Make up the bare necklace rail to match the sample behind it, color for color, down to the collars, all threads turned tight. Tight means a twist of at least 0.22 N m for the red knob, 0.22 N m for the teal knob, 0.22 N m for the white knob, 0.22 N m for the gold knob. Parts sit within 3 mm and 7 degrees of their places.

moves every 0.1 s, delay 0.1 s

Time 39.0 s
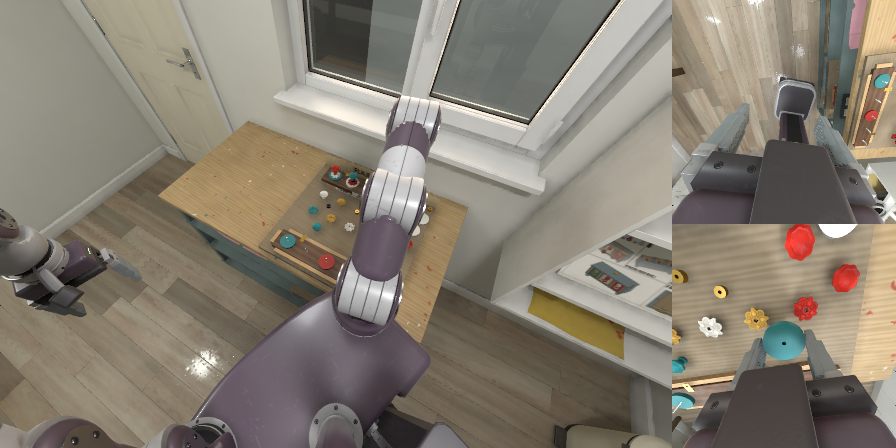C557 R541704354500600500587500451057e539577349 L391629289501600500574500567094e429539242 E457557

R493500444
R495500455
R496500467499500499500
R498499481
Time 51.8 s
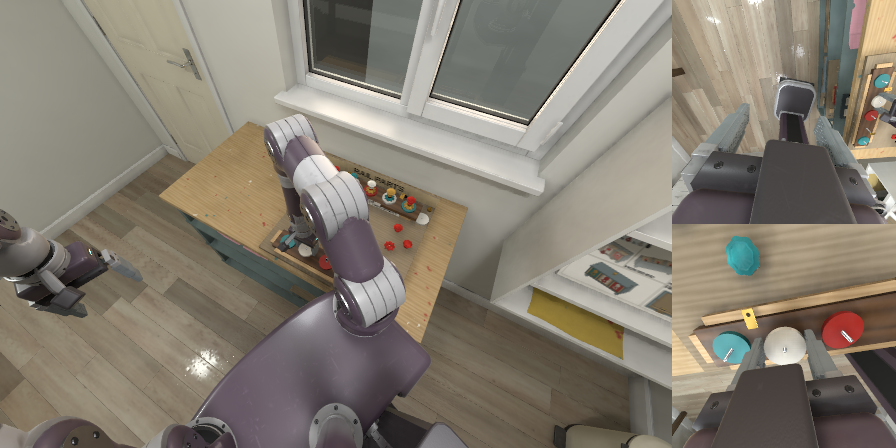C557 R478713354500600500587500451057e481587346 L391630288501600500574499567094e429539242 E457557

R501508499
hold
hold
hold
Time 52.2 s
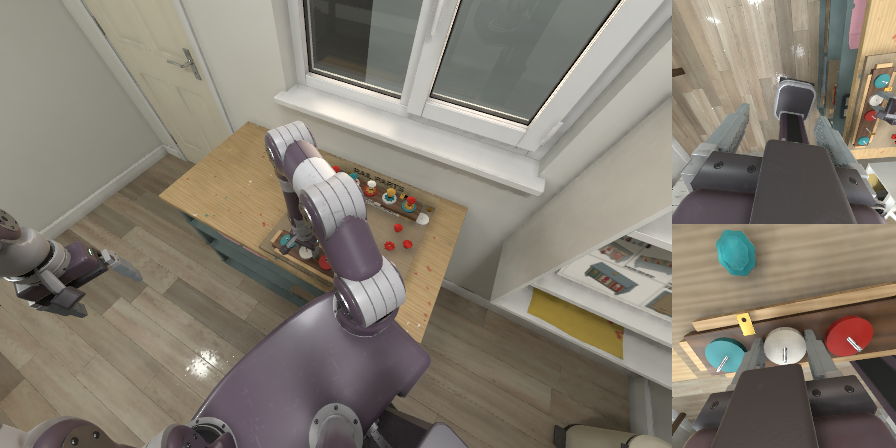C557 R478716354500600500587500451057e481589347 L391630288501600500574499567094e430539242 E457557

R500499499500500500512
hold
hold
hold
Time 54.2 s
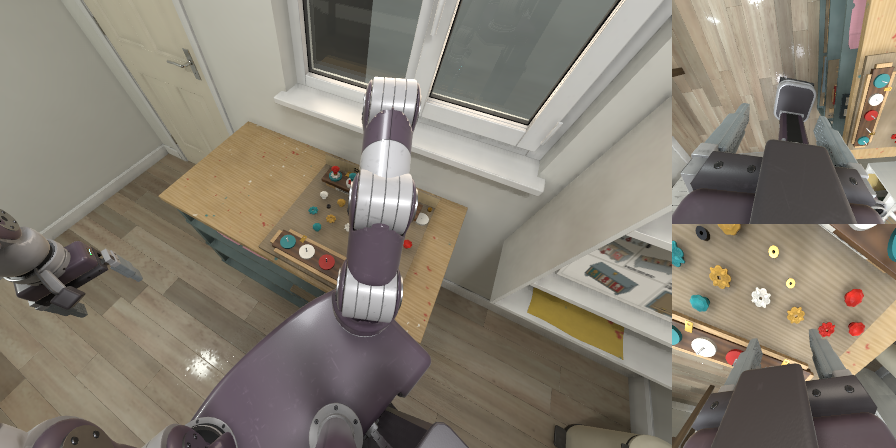C557 R532689372499600500598501518069e526567346 L391630288501600500574499567094e429539242 E457557

R553500516500481499500
R554499517500481499500
R554499516501481499500
R554500516501481499500
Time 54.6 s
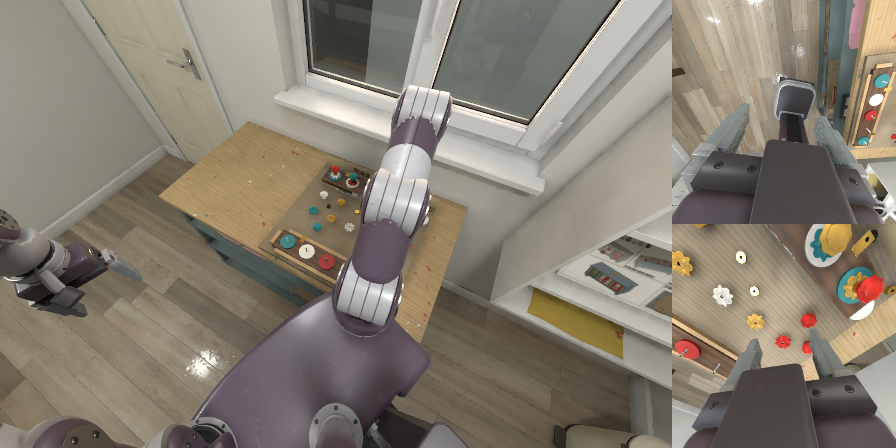C557 R556690380499600500588501547069e543572346 L391630288501600500574499567094e429539242 E457557

R554502516501480499500
R552505516501481499500
R551511515501481499500
R548520514501481498500
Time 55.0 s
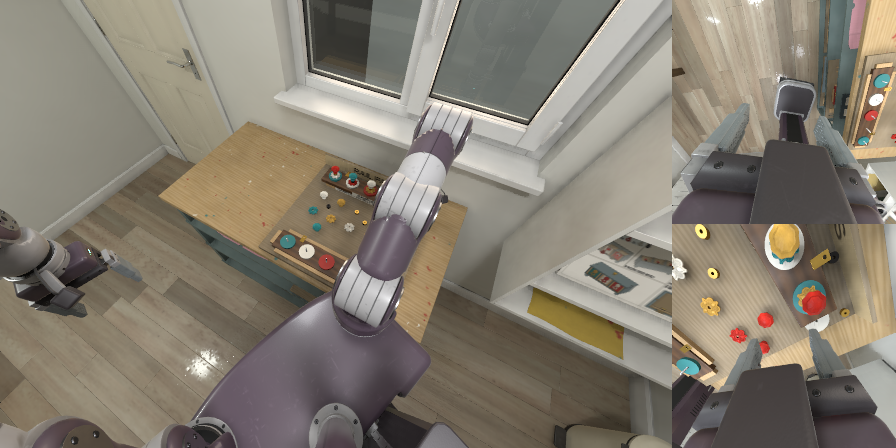C557 R578692387499600500572501569069e554583347 L390630288501600500574499567094e429539242 E457557

R540529512501481498500
R529536509501483499500
R518534505501486499500
R509526501501490499500
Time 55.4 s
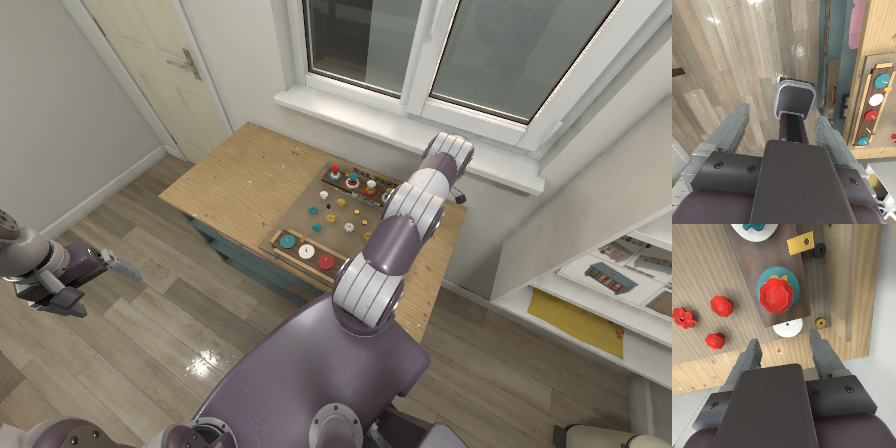C557 R591706391499600499553501585069e561601349 L390630288501600500574499567094e428539242 E457557

R503516500501494499500
hold
hold
hold
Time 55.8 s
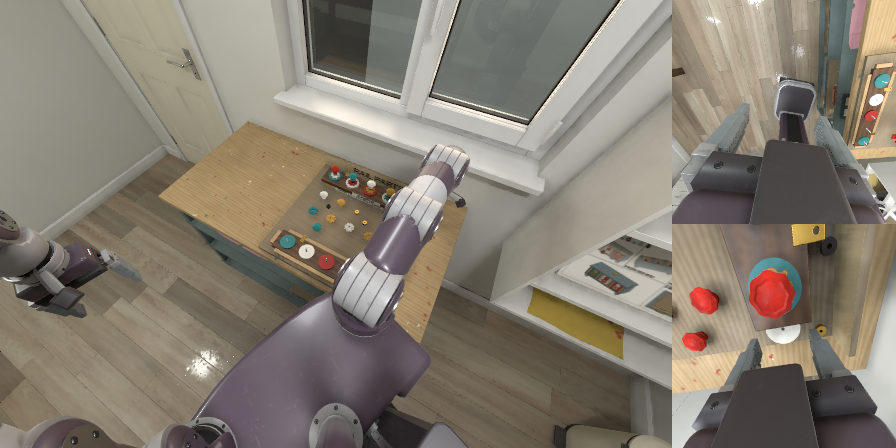C557 R592710391500600500549500587069e562605349 L390630288501600500574499567094e429539242 E457557

hold
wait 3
R500507498
R500515497
R499521497
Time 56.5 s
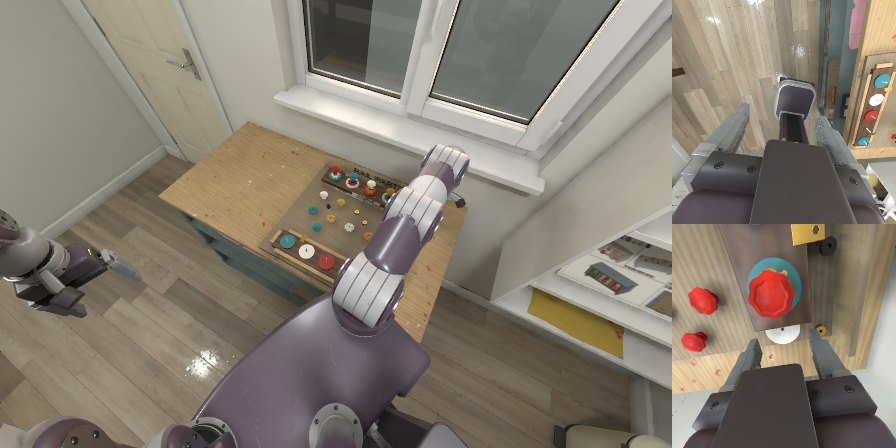C557 R592712391500600500549500587069e562608350 L390630288501600500574499567094e429539242 E457557

R500521499
R500517499
R500510499
R499504499
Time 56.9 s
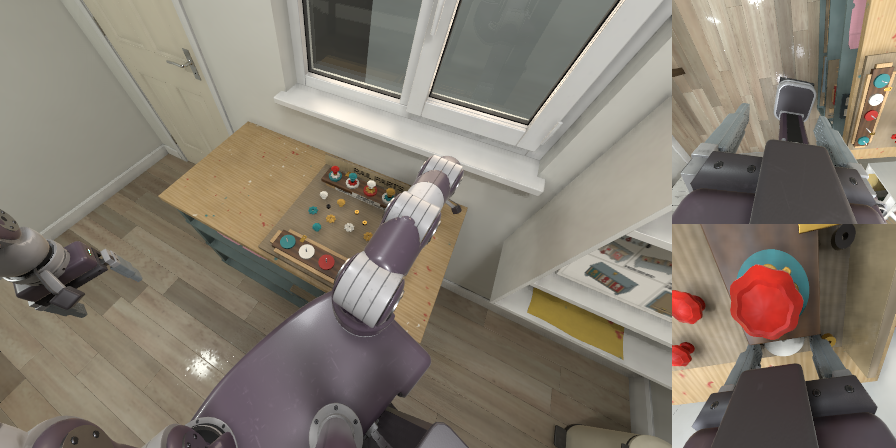C557 R592720390500600500549500587069e562615350 L390630288501600500574499567094e429539242 E457557

hold
hold
hold
R500499499500500500482
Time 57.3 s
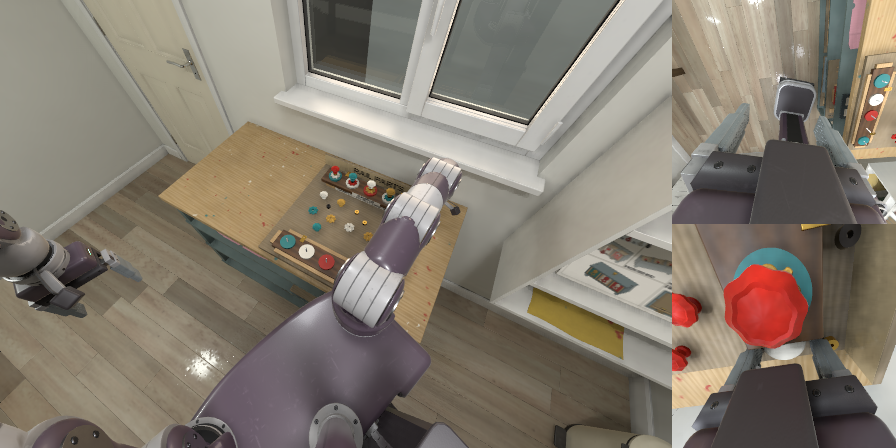C557 R592721391500600500549500587069e562615350 L390630288501600500574499567094e429539242 E457557

hold
hold
hold
R501499498
R504499496500500500493
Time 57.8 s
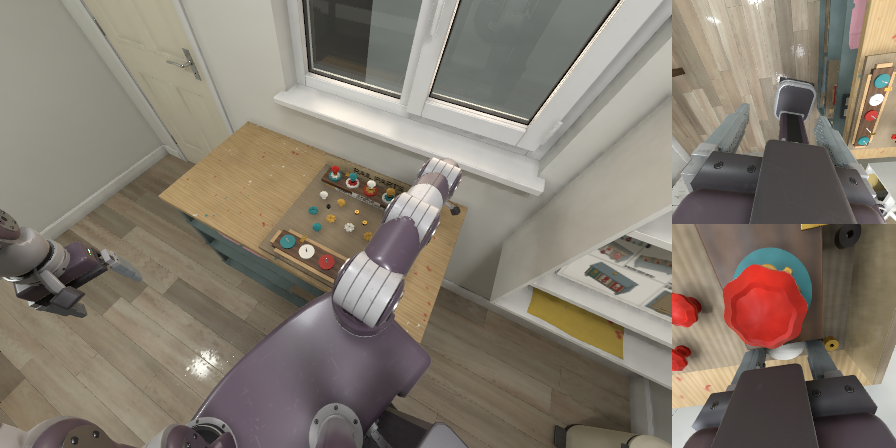C557 R592721390500600500549500587057e562615350 L390630288501600500574499567094e429539242 E457557

R508498494
R510498494
R510496494
R506486495
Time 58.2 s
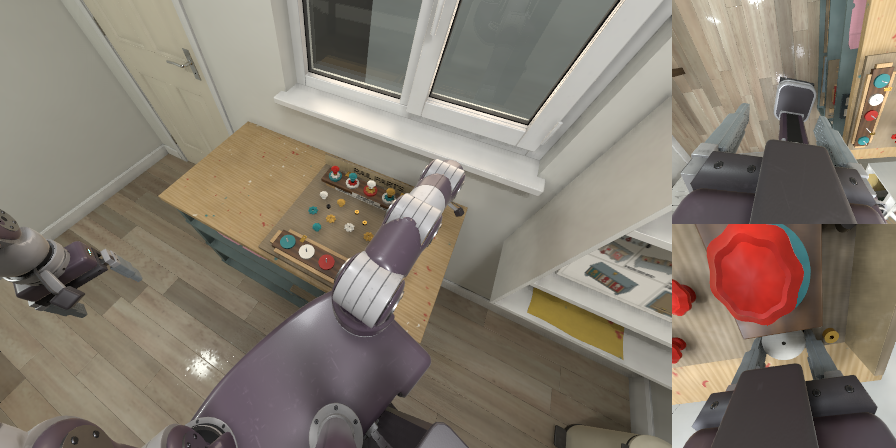C557 R596721388500600500549500587057e564615348 L390630288501600500574500567094e429539242 E457557

R501474497500501500500
R496465497500506500500
R491464494500512500500
R482474488500516500500
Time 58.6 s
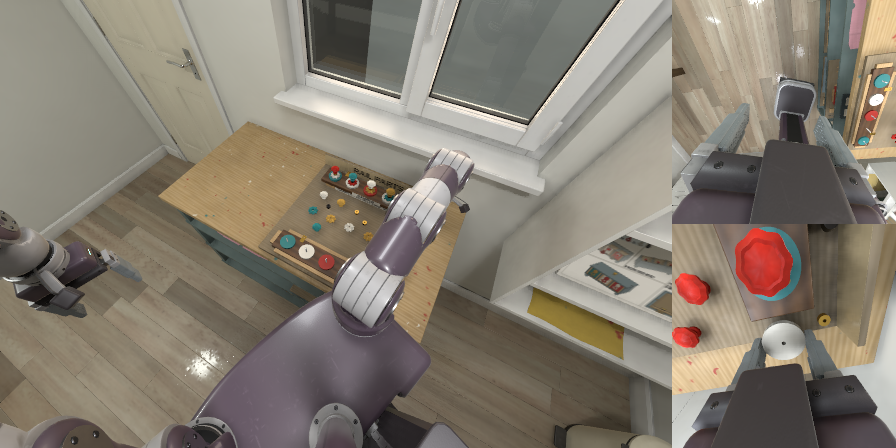C557 R595708387500600501556499583057e564602347 L390630288501600500574500567094e429539242 E457557

R472488482499518501500
R466497479499519501500
R465499479499520500500
R465499479499519500500
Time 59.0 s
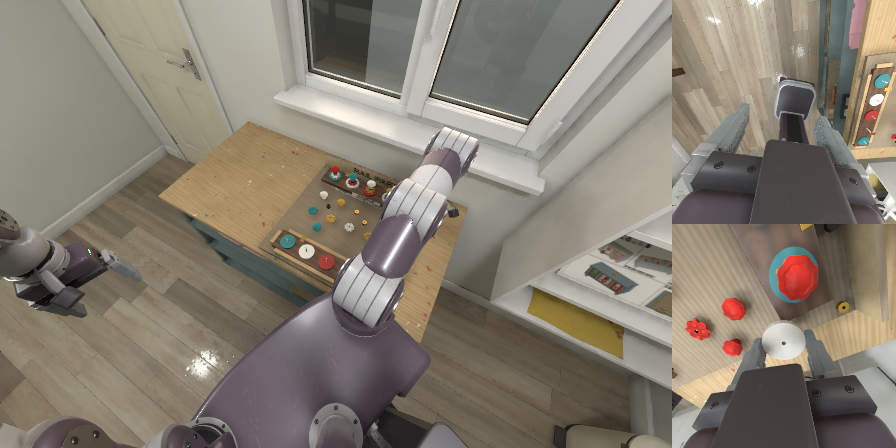C557 R582706380501600501576499565057e559591347 L390630288501600500574500567094e429539242 E457557

R466499478499519501500
R466499478500519501500
R466499479500519501500
R466499479500519501500
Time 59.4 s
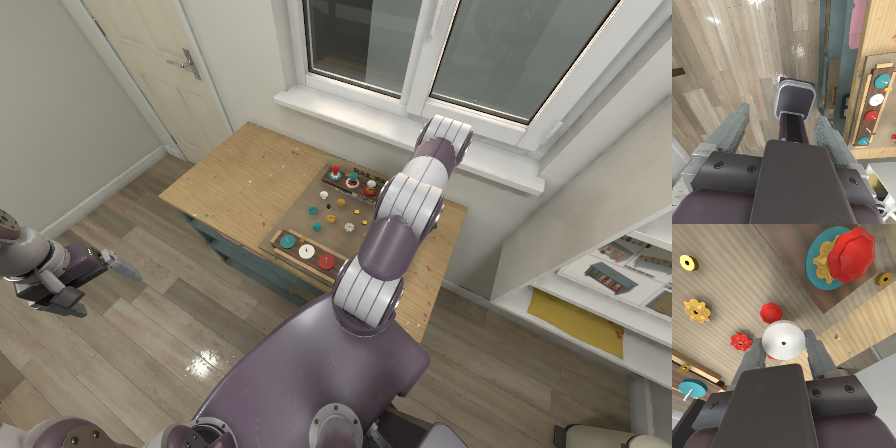C557 R568705371501600501591499541057e552584347 L390630288501600500574500567094e429539242 E457557

R466499479499519501500
R466499478499519500500
R466499478500519500500
R466499478500519501500
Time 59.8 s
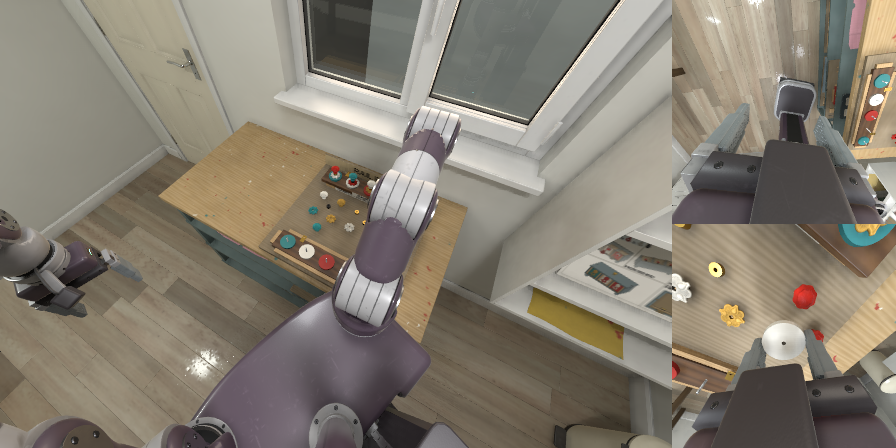C557 R553705363501600500599499514057e545580347 L390630288501600500574500567094e429539242 E457557

R466499479500519501500
R466499479500519500500
R467499479500519500500
R466499480499519500500e476498503 Le500501500
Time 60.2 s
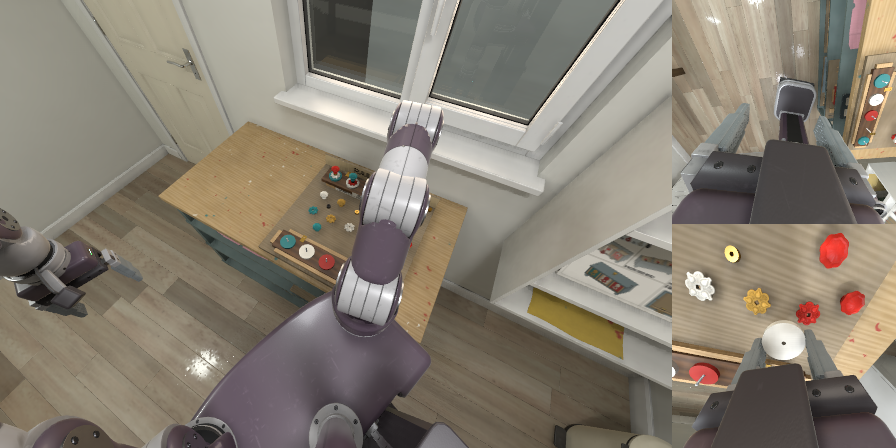C557 R539705354501600500599499486057e536578348 L391630289501600500574500567094e429539242 E457557

R466498480500519501500e474498503
R466499480500519501500
R468499480500518501500
R475499484500514501500
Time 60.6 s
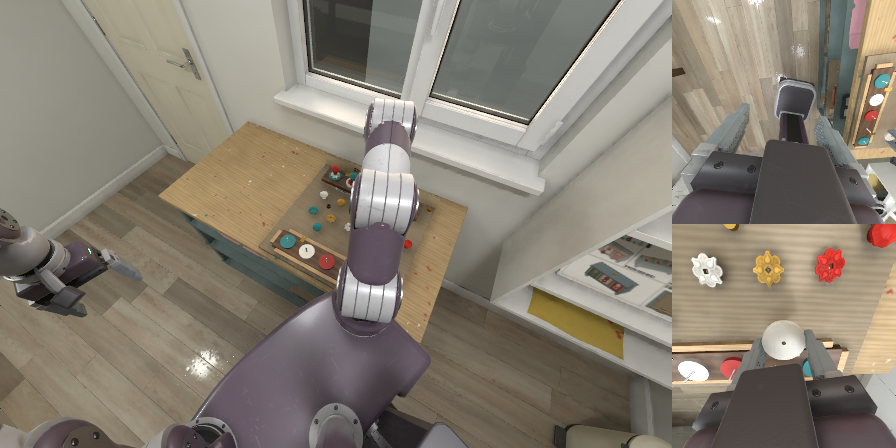C557 R527705348501600500593499463057e528578349 L391630289501600500574500567094e429539242 E457557

R482499488500510501500
R491499494500505501500
hold
R500499499500500500500
